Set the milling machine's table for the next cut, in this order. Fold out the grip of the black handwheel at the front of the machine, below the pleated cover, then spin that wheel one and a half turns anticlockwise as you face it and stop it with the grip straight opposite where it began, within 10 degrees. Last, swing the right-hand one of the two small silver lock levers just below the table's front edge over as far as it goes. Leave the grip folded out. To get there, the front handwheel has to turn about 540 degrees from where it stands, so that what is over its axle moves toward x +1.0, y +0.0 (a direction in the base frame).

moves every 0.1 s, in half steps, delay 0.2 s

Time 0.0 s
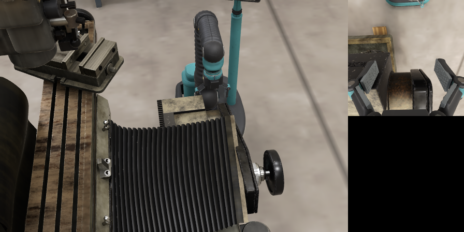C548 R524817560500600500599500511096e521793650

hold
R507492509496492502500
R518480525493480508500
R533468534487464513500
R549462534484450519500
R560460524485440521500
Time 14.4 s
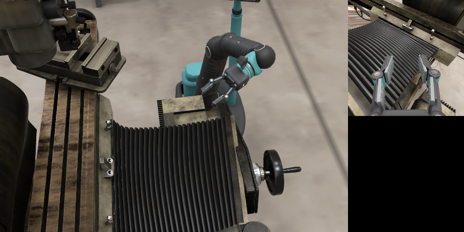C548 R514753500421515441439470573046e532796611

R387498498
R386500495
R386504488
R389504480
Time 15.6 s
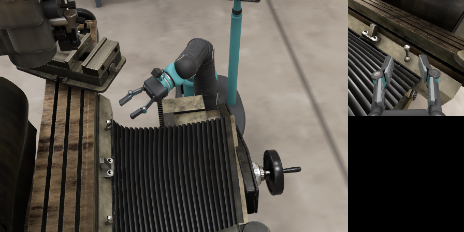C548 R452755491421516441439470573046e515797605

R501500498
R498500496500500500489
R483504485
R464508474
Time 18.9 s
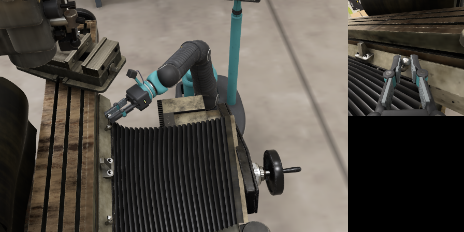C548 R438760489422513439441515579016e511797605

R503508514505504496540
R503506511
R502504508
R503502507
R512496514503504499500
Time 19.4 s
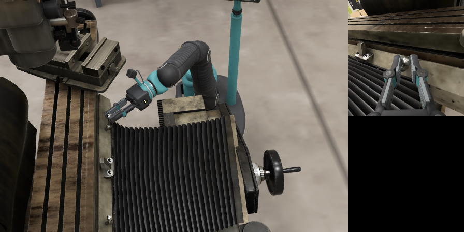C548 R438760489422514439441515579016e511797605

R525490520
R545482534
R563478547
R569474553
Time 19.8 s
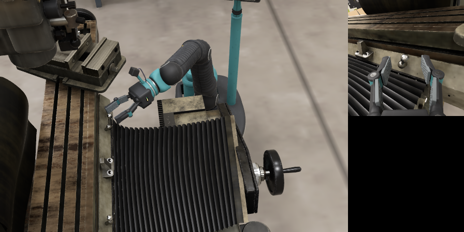C548 R441759491421515441442515580056e512797607

R565478551
R552482541
R538486530
R520494514
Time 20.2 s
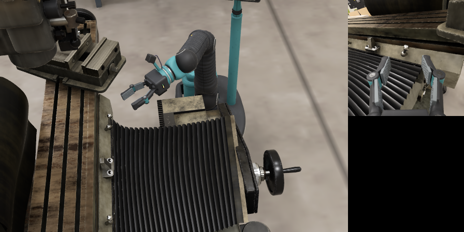C548 R455755502421515441442514580056e518794618

hold
hold
hold
hold
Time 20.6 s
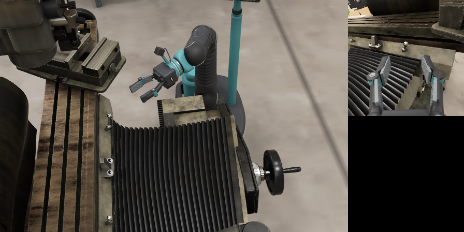C548 R460753506421515441442514581056e519793622

hold
hold
hold
hold
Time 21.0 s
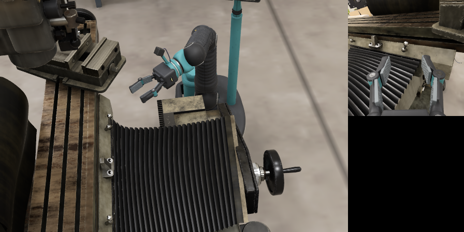C548 R460753506421516441442514581056e519793622

hold
hold
hold
hold
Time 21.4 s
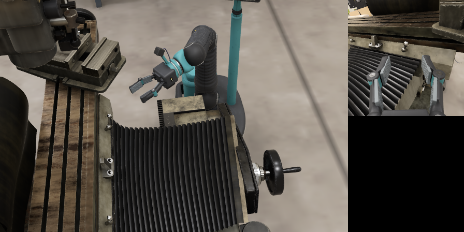C548 R460753506421516441442514581056e519793622

done
